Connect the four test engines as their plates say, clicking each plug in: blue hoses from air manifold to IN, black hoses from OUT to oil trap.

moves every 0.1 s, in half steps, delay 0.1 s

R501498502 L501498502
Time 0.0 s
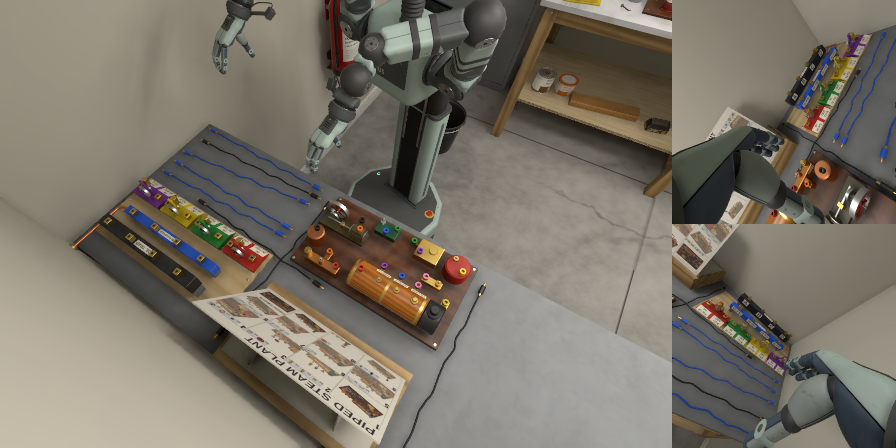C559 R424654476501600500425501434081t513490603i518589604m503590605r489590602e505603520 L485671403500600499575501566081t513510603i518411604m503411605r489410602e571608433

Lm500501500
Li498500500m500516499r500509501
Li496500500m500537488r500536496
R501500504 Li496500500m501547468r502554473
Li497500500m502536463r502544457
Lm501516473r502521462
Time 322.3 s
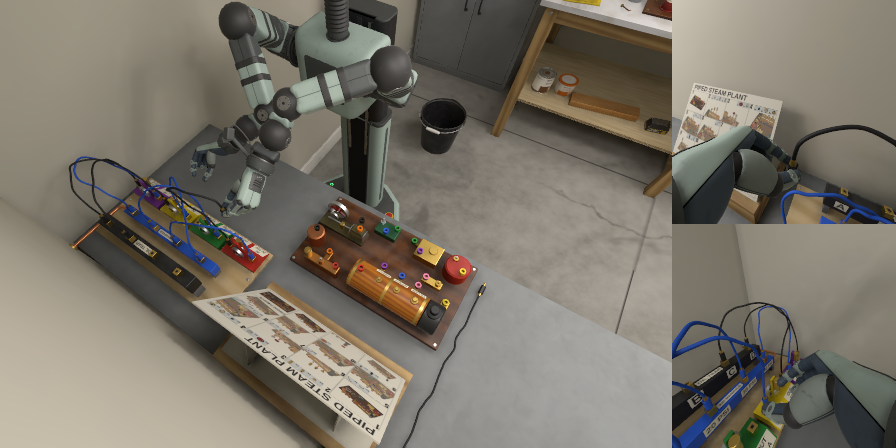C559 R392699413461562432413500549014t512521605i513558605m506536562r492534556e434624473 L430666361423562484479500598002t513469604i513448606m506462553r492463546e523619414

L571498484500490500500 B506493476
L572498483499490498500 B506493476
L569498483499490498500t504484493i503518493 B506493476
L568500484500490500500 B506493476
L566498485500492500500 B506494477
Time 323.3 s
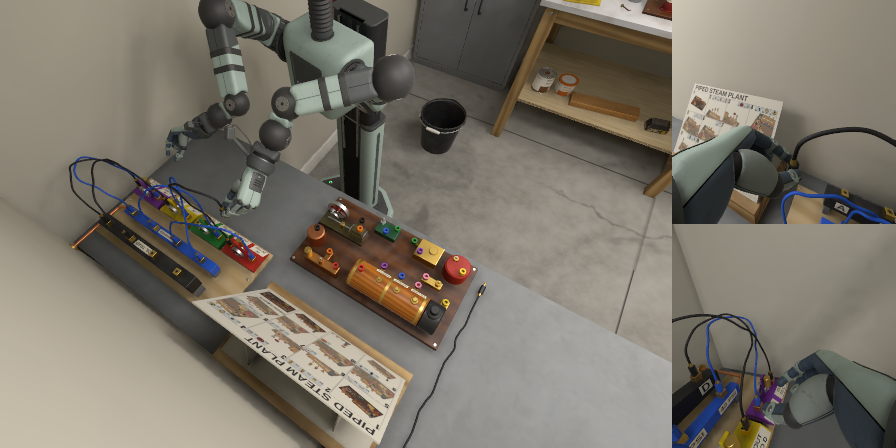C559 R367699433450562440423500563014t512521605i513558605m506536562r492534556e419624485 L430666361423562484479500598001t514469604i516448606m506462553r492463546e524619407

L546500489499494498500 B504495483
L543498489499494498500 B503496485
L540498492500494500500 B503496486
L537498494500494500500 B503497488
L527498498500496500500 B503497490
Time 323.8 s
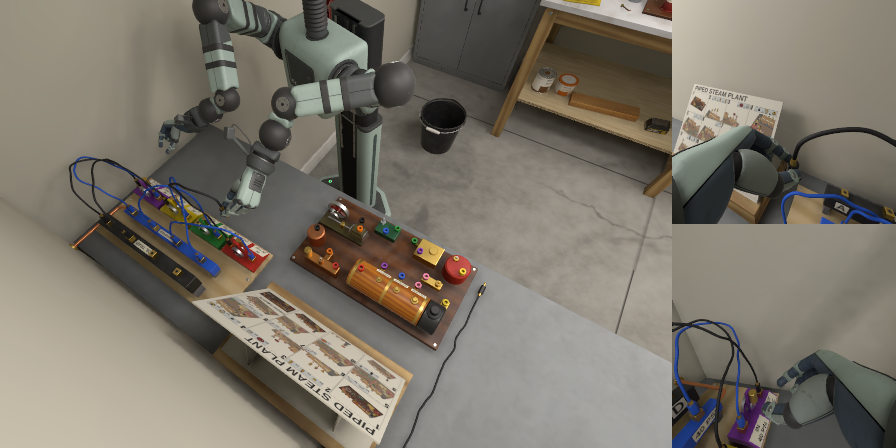C559 R360699441447562443426500568014t512521605i513558605m506536562r492534556e414624490 L430666361423562484479500598001t514469604i516448606m506462553r492463546e525622405

L521498497e518514493 B502498492
L519498497500498500500 B502498494
L513498500t504484494i500519493 B501499496
R503498503498500501500 L507498502500498500500
hold
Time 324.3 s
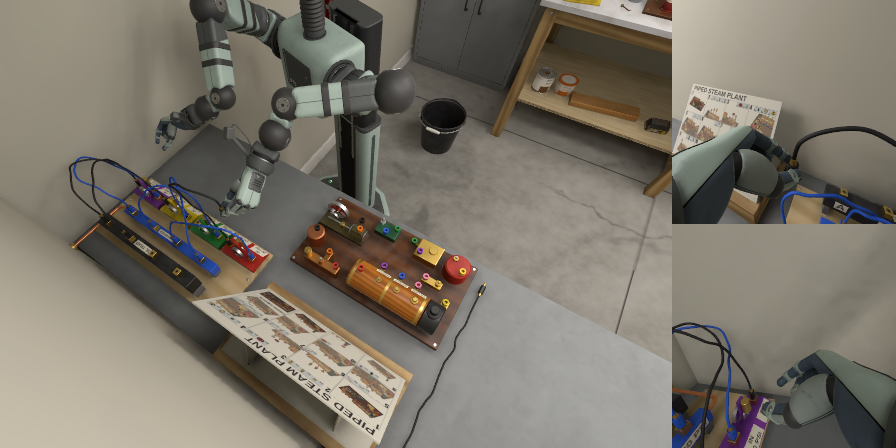C559 R357699444445562444428500570014t512521605i513558605m506536562r492534556e411624492 L430666361423562484480500598002t514469604i513449606m506462553r492463546e525624403

Li503517493
hold
L500498503
hold
Lt500483493
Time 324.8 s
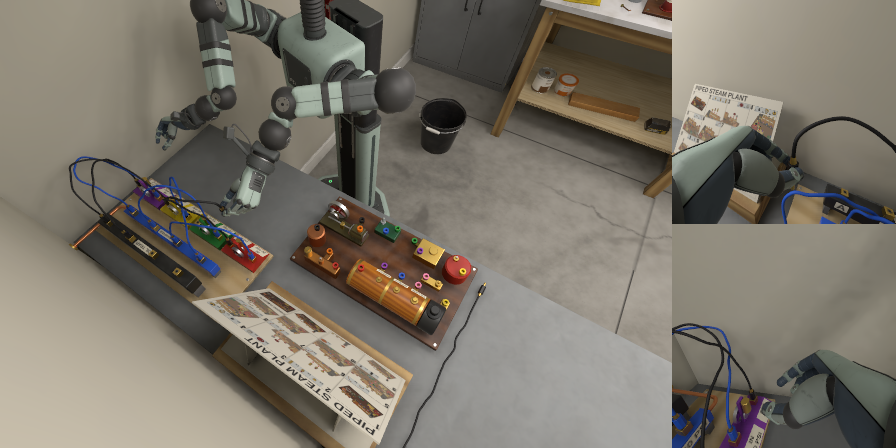C559 R357699444445562444428500570014t512521605i513558605m506536562r492534556e412624492 L430666361423562484479500598002t517469604i513449606m506462553r492463546e525624404

hold
hold
R501500507503498500500 Lt499483494
R500502513507494499500 Le498510491
R503504521514490498500
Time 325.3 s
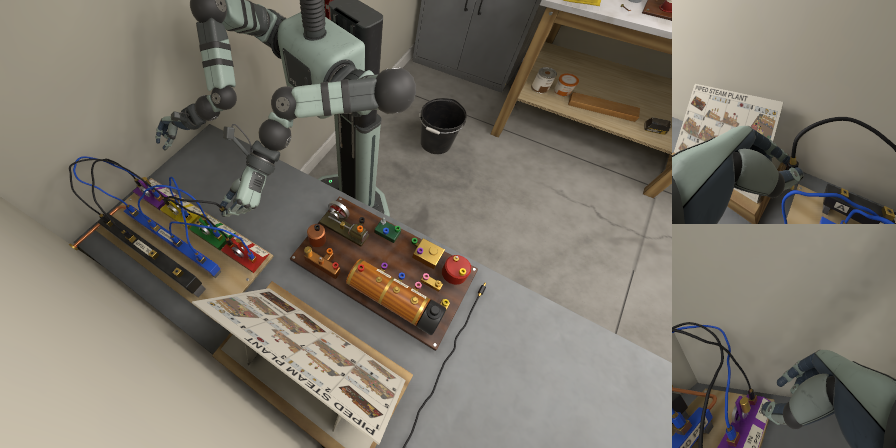C559 R357699445446563444427499569014t512521605i513558605m506536562r492534556e412624492 L430666361423562484479500598002t516469604i513449606m506462553r492463546e525624404

R503504529521488500500 L500496503e499512490
R505506533526484499500 L501494504e499514490
R506508534528482499500 L501494504498500501500t499483493i503518493e499512490
R506508534531480500500 L500494503e501510492
R505506533531480500500 L500496503498500501500e498510491
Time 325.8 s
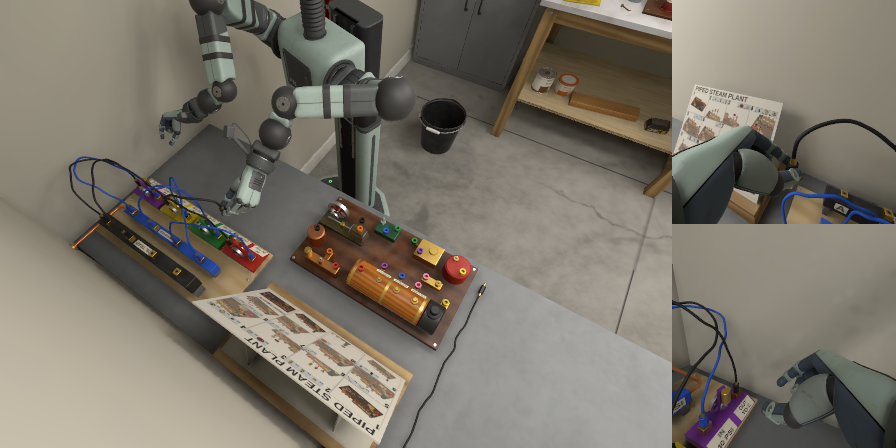C559 R359702452454575452418485556014t512521605i513558605m506536562r492534556e411621496 L430666361423562484479500598002t515469604i513449606m506462553r492463546e525627401

R503506531530480498500 L493494504500500503500
R503506531530482498500 L480494504
R505508533531482500500 L459496504498500501500
R505510533531480500500 L440498504498500501500
R505508533531480497500 L422498501
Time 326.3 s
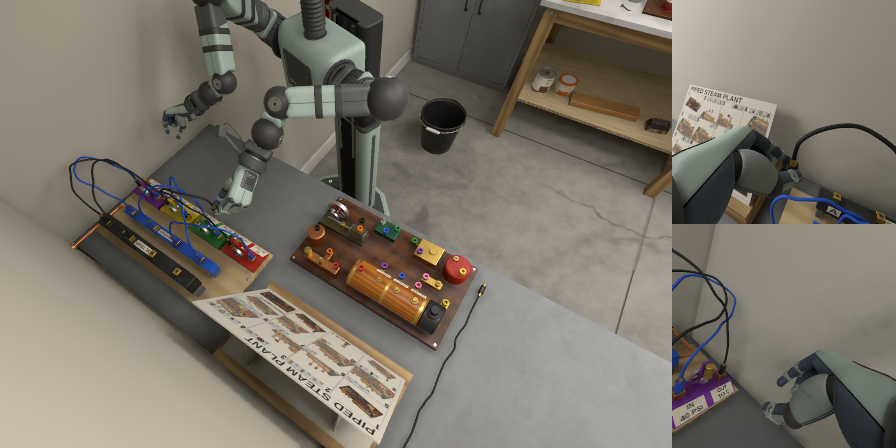C559 R360704461462587468410473534014t512521605i513558605m506536562r492534556e411617500 L424665361422560483479500598002t513469604i513449606m506462553r492463546e521627401

R505508533530480498500 L409498502500500503500
R506508534531480500500 L403498504
R507508533531482500500 L403500504
R507508533531482500500 L403498501
R507510533530480498500 L403498501498500501500
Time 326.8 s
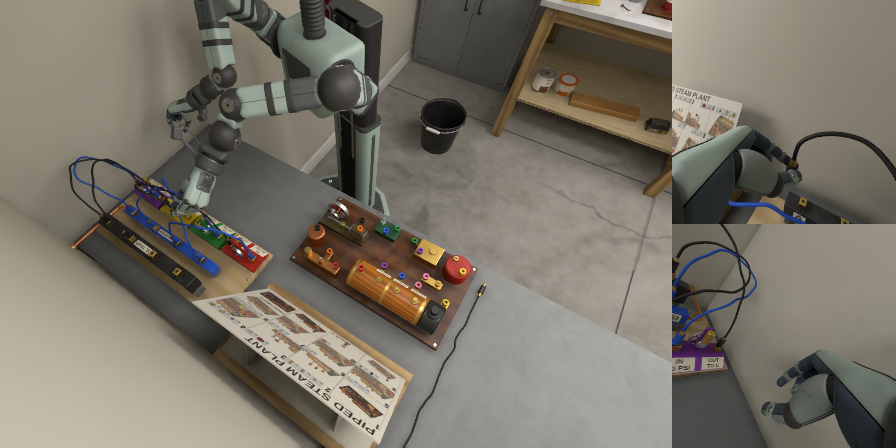C559 R362707469468594488405468508014t512521605i513558605m506536562r492534556e411614504 L399665361421560483479500598002t513469604i513449606m506462553r492463546e497622404

R506510532530480498500 L405498503
R506510532531482500500 L405500503500500503500t501482492i503520492
R506508532530482498500 L409504502498500504500t501483493i503518493
R506508529527484498500 L418512499t502481492i504520492
R507506523520486499500 L436528499t503478490i504523490
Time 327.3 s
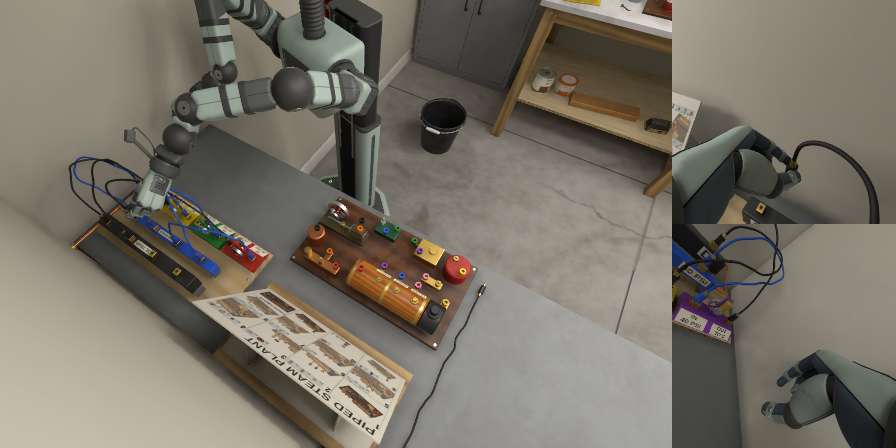C559 R363710478470595510406472482014t512521605i513558605m506536562r492534556e411613505 L373666361421558483479501598002t511469604i513449606m506462553r492463546e472627411

R506504516516490500500 L456546501t503482492i503520492
L476564500t504484493i503518493
R503500503503498500500 L492578497t505485494
L500584497500500503500t509487495i493516493
L502584499t511486495i498517493
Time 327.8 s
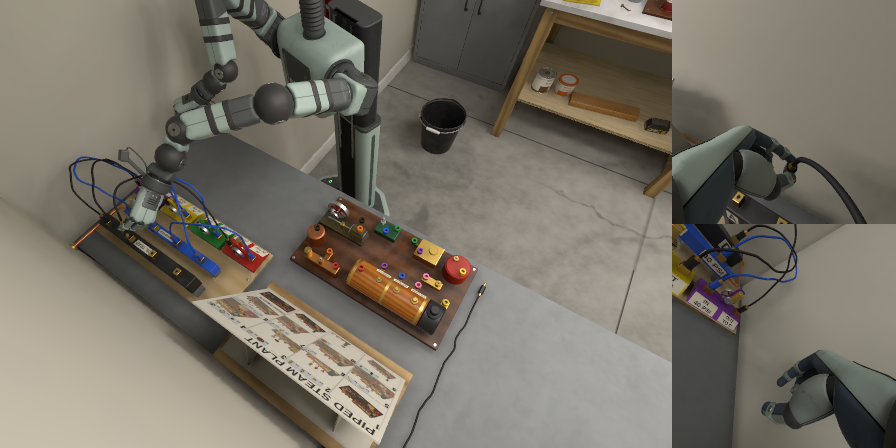C559 R364711481469594517407474473014t512521605i513558605m506536562r492534556e411613506 L363682360420558483479501598000t506468603i516450606m506462553r492463546e459638413

L503570500
L503554500
L503536500
R503498503 L501518502
hold
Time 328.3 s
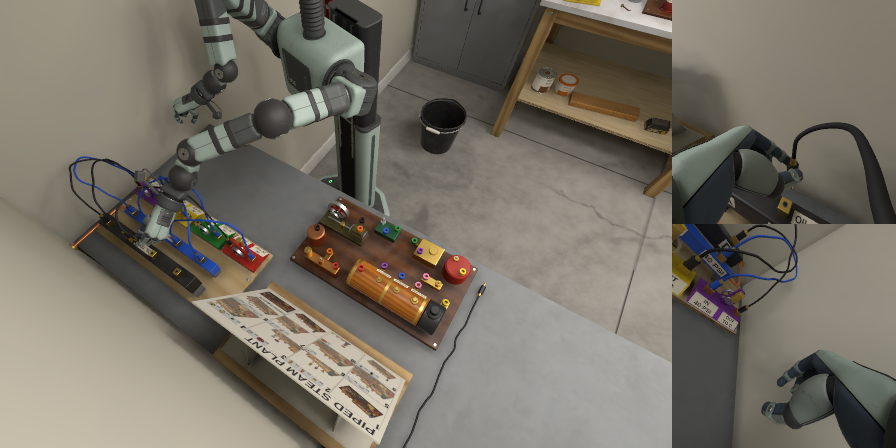C559 R364711481469594517407474473014t512521605i513558605m506536562r492534556e411613506 L363697359420557483480501598002t515470604i513449606m506462553r492463546e457646410

L503500503
hold
hold
Lt500483493i503517493
hold
L503510503493500498500
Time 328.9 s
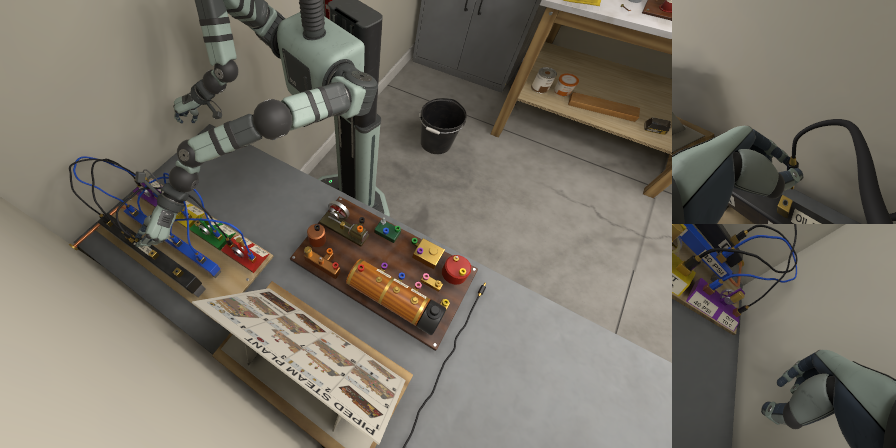C559 R364711481469594517407474473014t512521605i513558605m506536562r492534556e411613506 L363698359420557483480501598002t515470604i513449606m506462553r492463546e457647410

L503530503482500492500
L503540503478500490500
L503536503481500493500
L503526503488500495500
L503516503
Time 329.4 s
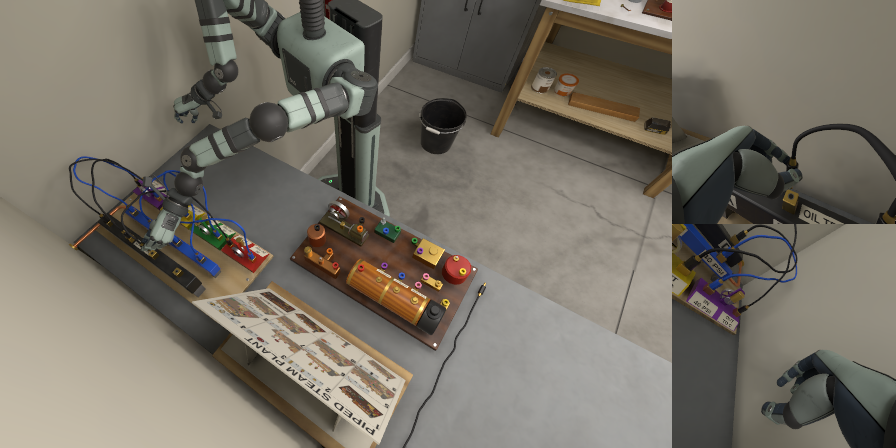C559 R364711481469594517407474473014t512521605i513558605m506536562r492534556e411613506 L364705359423559475480515597002t514469604i513449606m506462553r492463546e454651412

hold
L501502502498500501500
hold
hold
Lt500484494i503518493
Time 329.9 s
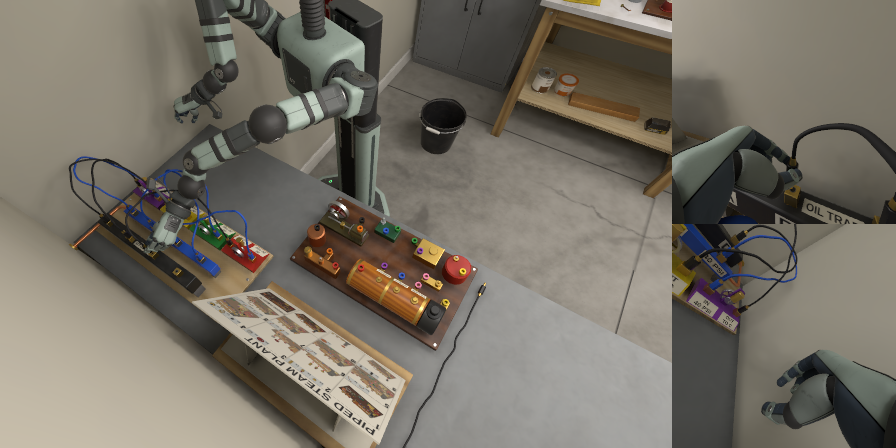C559 R364711481469594517407474473014t512521605i513558605m506536562r492534556e411613506 L364708359424559474480518596002t514469604i513449606m506462553r492463546e453653413

hold
hold
L500500500
L498506501
L500514503
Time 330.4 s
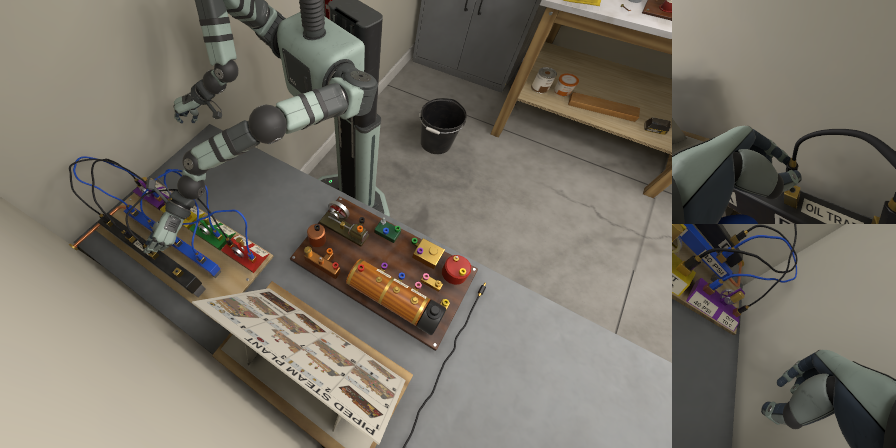C559 R364711481469594517407474473014t512521605i513558605m506536562r492534556e411613506 L363708359424559474480518596002t512470604i513449606m506462553r492463546e453653413

L501514502
Lt502480492i504521491
Lt503477490i505525489
Lt503474487i506528486
Lt503471484i506531483
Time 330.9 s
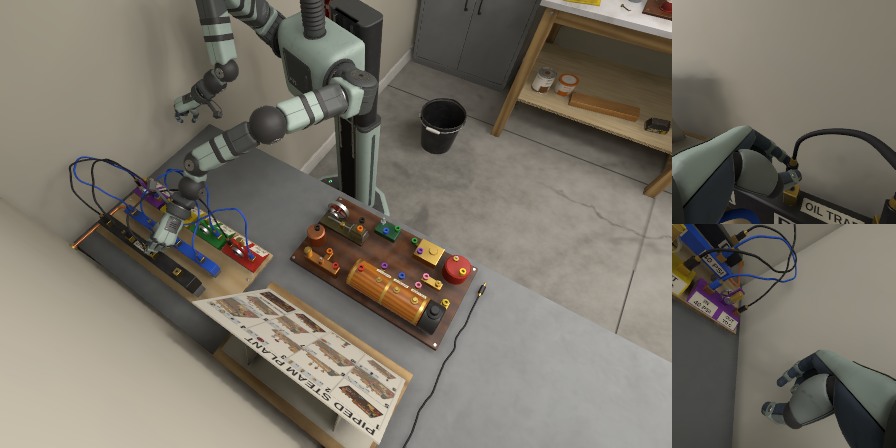C559 R364711481469594516407474473014t512521605i513558605m506536562r492534556e411613506 L363708359423558473480518596001t513469604i513449606m506462553r492463546e452654413

Lt503468482i507534480
L503506503t504467481i508535479
L501496502
L500492500
L501492502
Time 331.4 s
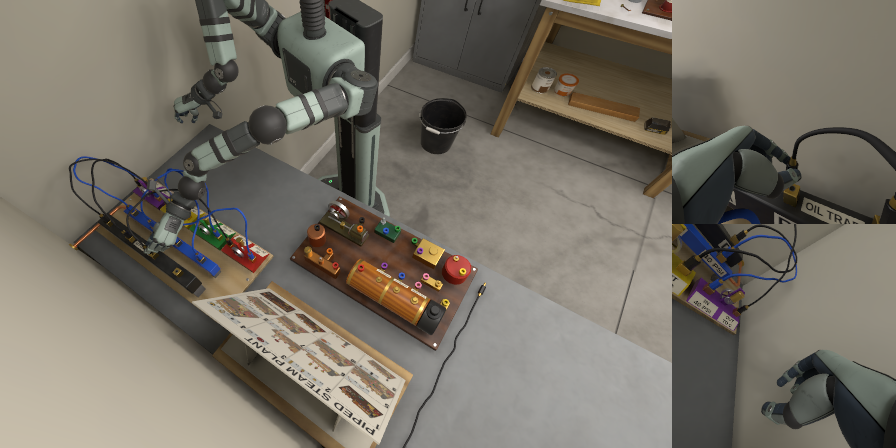C559 R364711481469594517407474473014t512521605i513558605m506536562r492534556e411613506 L363708359424559473480518596001t513468604i513449606m506462553r492463546e452654413

Lt503473486i506529484
Lt502480491i504522490m500500499
Lt501485494i503518493
Lt502485494
Lt503484494
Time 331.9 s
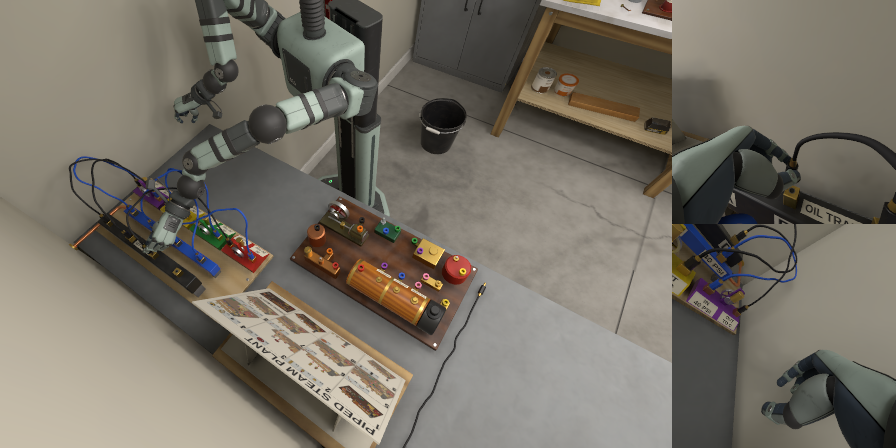C559 R364711481469594517407474473014t512521605i513558605m506536562r492534556e411613506 L363707359424559474480518596001t511469604i513449606m506462552r492463546e453653413

hold
R501500502 L501500502505500503500
L501498502516500510500
L500498500522500513500
L500498500519500513500
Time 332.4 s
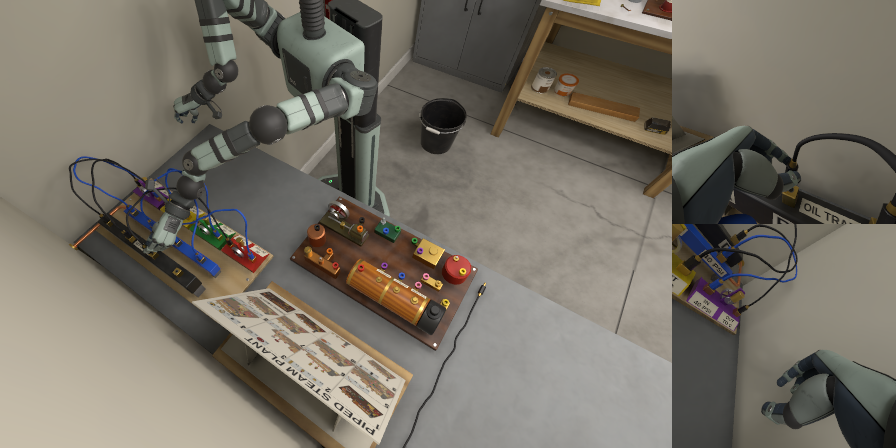C559 R364711481469594517407474473014t512521605i513558605m506536562r492534556e411613506 L363707359422558477480512597002t511470604i513449606m506462552r492463546e454652412

L501500502512500508500
hold
L501498502
hold
hold
L503500503t504483493m500500501
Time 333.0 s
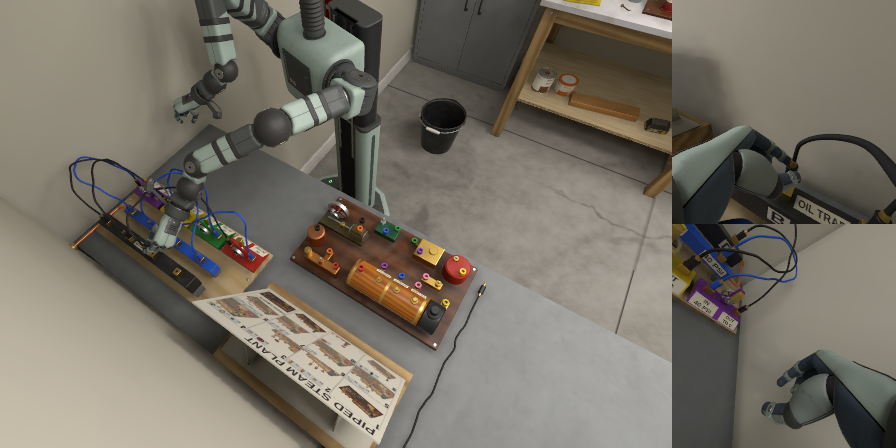C559 R364711481469594517407474473014t512521605i513558605m506536562r492534556e411613506 L363707359419556483480501598002t511470604i513449606m506462552r492463546e456652409

L503502503
L503508503
L503514503
L500510503
L500506503t503482493i503519492
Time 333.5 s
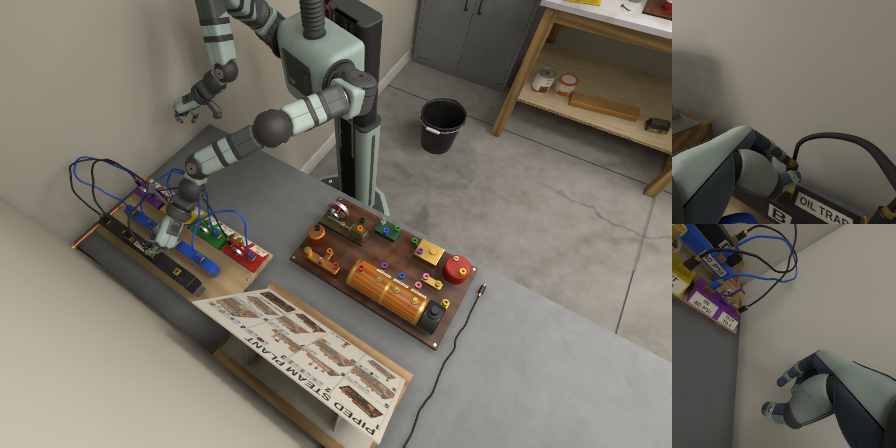C559 R364711481469594517407474473014t512521605i513558605m506536562r492534556e411613506 L363709359419556483480501598002t513470604i513449606m506462552r492463546e456653409

Lt503478491i504523490
Lt504475488i505526487
L501506502t505470485i507530484
L501510502t505468482i506533481
L501516502t505466480i507534479
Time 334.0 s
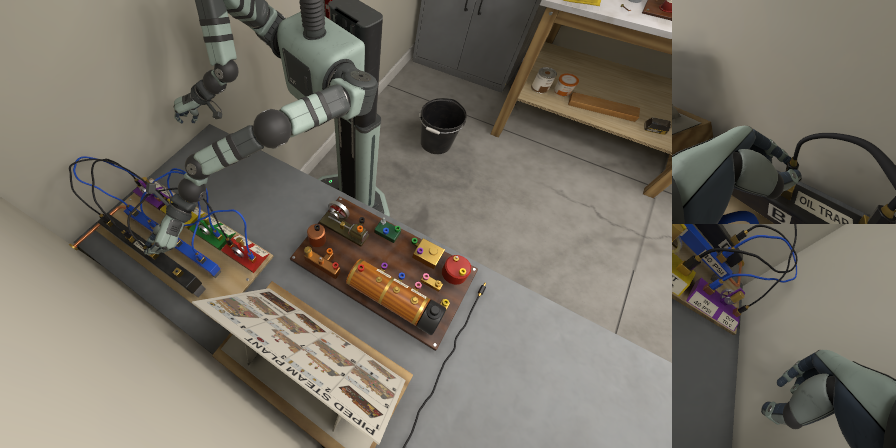C559 R364711481469594517407474473014t512521605i513558605m506536562r492534556e411613506 L363709359419555483480501598001t513469604i513449606m506462553r492463546e456653409

L501520502
L500522503t504467481
L500510503
L501504502502500499500
L501504502
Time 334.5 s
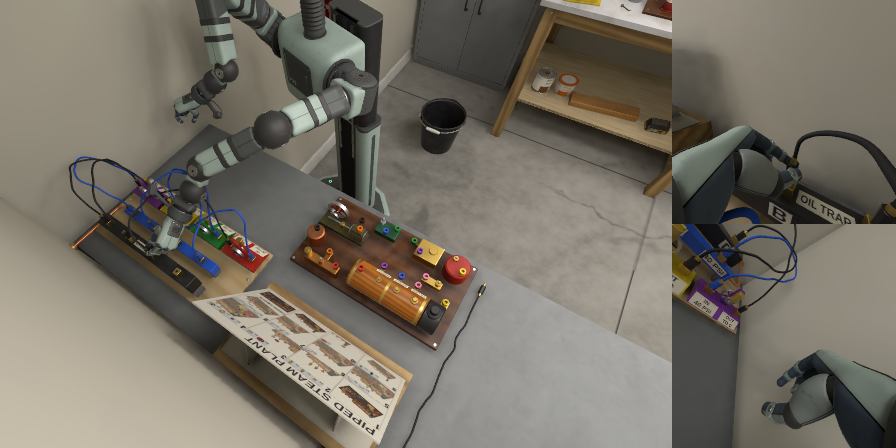C559 R364711481469594517407474473014t512521605i513558605m506536562r492534556e411613506 L363710359418555482480501598001t514469604i513449606m506462553r492463546e455654409

hold
L501504504
hold
Lt502474487i505528486
L501502502t501491497i502510497
L501498502t500501500i500499500
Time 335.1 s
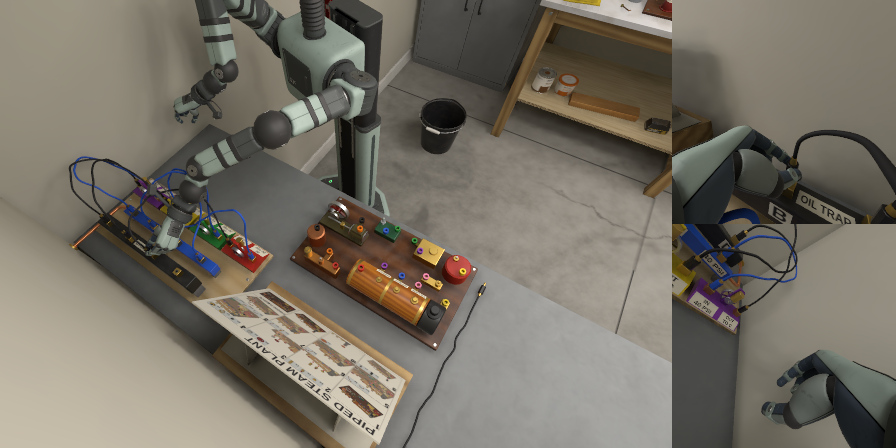C559 R364711481469594517407474473014t512521605i513558605m506536562r492534556e411613506 L363710359419555483480501598001t514469604i514449606m506462553r492463546e456654409

L502488499503500492500
L500478497504500486500
L500474500502500490500t501500500i500500499
L501478502t501502500i500497500
L501488502t500505500i499496500m500501502r500501503
